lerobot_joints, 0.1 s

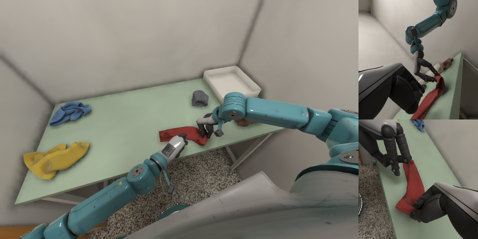R joints 33 64 -47 127 48 -70 31, 378 -258 847, -23 -10 -97, 89 39 -25, 1, tips 14 35 126, 20 52 126, 4 51 126. L joints 34 19 -78 105 -30 -21 61, 366 -150 868, 35 -61 -71, -35 61 -71, 0, tips 21 -44 80, 18 -45 124, 6 -44 75. Torso joints 308. Base. Head -22 52. Camera 138 -28 1356, 57 -23 -79, -38 -93 0
{"right_j1.pos": 32.5, "right_j2.pos": 63.6, "right_j3.pos": -47.3, "right_j4.pos": 126.8, "right_j5.pos": 48.3, "right_j6.pos": -70.1, "right_j7.pos": 31.2, "right_grip.pos": 2, "right_thumb_x.pos": 14.1, "right_thumb_y.pos": 34.8, "right_thumb_z.pos": 125.5, "right_index_x.pos": 19.8, "right_index_y.pos": 51.7, "right_index_z.pos": 126.0, "right_middle_x.pos": 3.7, "right_middle_y.pos": 50.8, "right_middle_z.pos": 126.4, "left_j1.pos": 33.8, "left_j2.pos": 18.7, "left_j3.pos": -78.0, "left_j4.pos": 105.2, "left_j5.pos": -30.0, "left_j6.pos": -21.0, "left_j7.pos": 60.7, "left_grip.pos": 0, "left_thumb_x.pos": 21.4, "left_thumb_y.pos": -44.0, "left_thumb_z.pos": 80.2, "left_index_x.pos": 17.9, "left_index_y.pos": -45.0, "left_index_z.pos": 123.6, "left_middle_x.pos": 6.2, "left_middle_y.pos": -43.6, "left_middle_z.pos": 74.6, "t1.pos": 308.1, "forward.pos": 0.0, "left.pos": 0.0, "turn_left.pos": 0.0, "pan.pos": -22.0, "tilt.pos": 52.1}

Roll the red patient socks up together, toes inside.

{"right_j1.pos": 38.8, "right_j2.pos": 57.6, "right_j3.pos": -48.9, "right_j4.pos": 121.5, "right_j5.pos": 52.8, "right_j6.pos": -80.0, "right_j7.pos": 28.5, "right_grip.pos": 0, "right_thumb_x.pos": 17.1, "right_thumb_y.pos": 60.9, "right_thumb_z.pos": 115.5, "right_index_x.pos": 19.4, "right_index_y.pos": 37.2, "right_index_z.pos": 119.7, "right_middle_x.pos": 4.7, "right_middle_y.pos": 41.7, "right_middle_z.pos": 121.9, "left_j1.pos": 33.8, "left_j2.pos": 18.7, "left_j3.pos": -78.0, "left_j4.pos": 105.2, "left_j5.pos": -30.0, "left_j6.pos": -20.9, "left_j7.pos": 60.7, "left_grip.pos": 0, "left_thumb_x.pos": 21.4, "left_thumb_y.pos": -44.4, "left_thumb_z.pos": 79.9, "left_index_x.pos": 17.4, "left_index_y.pos": -45.6, "left_index_z.pos": 124.0, "left_middle_x.pos": 6.4, "left_middle_y.pos": -43.6, "left_middle_z.pos": 75.2, "t1.pos": 308.1, "forward.pos": 0.1, "left.pos": -0.1, "turn_left.pos": 0.0, "pan.pos": -21.9, "tilt.pos": 52.1}
